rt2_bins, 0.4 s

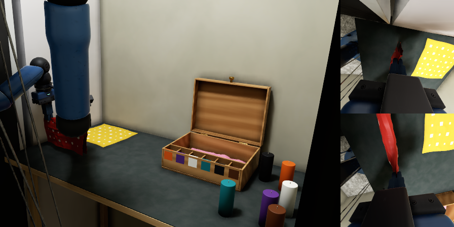R 361 68 148, 10 1 -99, 99 -1 10, 2. L 362 261 148, 11 0 -99, 99 -1 11, 2. Base. Camera -421 -793 527, 84 48 -27, 50 -86 4

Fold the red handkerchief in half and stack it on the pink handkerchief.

0 153 98 162 128 108 129 254 152 98 162 128 108 130 255 128 128 128
